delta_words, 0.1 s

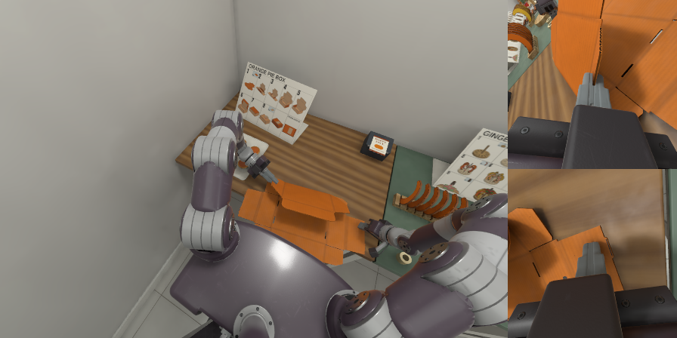R 461 821 235, -16 87 47, 80 39 -45, 0. L 93 750 410, 72 36 -59, -62 72 -33, 2. Base. Camera 840, 0 84 54, 100 0 0

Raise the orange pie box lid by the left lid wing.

R down 4 away 3 tipaway 0 L right 11 down 2 away 23 tipaway 1 ccw 1 tipleft 1 close 2 B500500500
